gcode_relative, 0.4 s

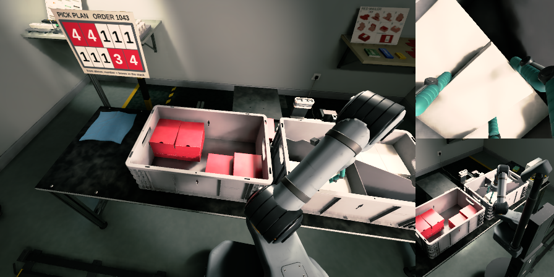R 532 -212 143, 16 0 -99, 99 2 16, 108. Base. Head 10 49. Camera 20 183 871, 65 11 -75, 17 -98 0

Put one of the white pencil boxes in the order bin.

G91 G1 X17.0 Y1.3 Z17.0 A0.2 B7.7 C0.4 S96.1
